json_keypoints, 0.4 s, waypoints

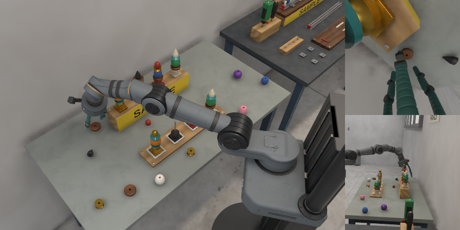R 831 -118 920, 34 -22 -92, -76 51 -40, 68. Base. Camera 276 707 2027, 14 -63 -76, -98 -22 0
{"arm": {"points": [790.8, -91.9, 1029.6, 864.8, -140.8, 937.5, 797.6, -95.9, 902.0]}, "base": [0.0, 0.0, 0.000]}

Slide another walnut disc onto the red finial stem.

{"arm": {"points": [798.0, -100.7, 984.2, 872.1, -149.5, 892.2, 805.2, -104.4, 856.6]}}
